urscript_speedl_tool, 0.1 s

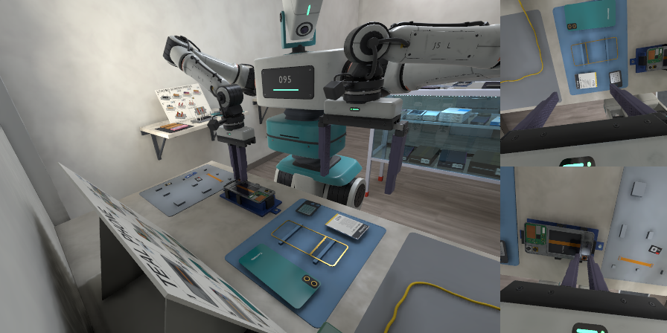R -67 342 711, 0 100 -1, -71 0 70, 20. L 200 251 461, 0 100 0, -70 0 71, 128. Base. Camera 393, -4 40 92, 99 10 0

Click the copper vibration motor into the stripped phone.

speedl(in_tool([0.013, 0.004, -0.008, 0.00, 0.00, 0.00]), a=5) # right
rq_move(241) # right
speedl(in_tool([0.000, 0.000, 0.000, 0.00, 0.00, 0.00]), a=5) # left
rq_move(0) # left
set_base([0.000, 0.000, 0.00])
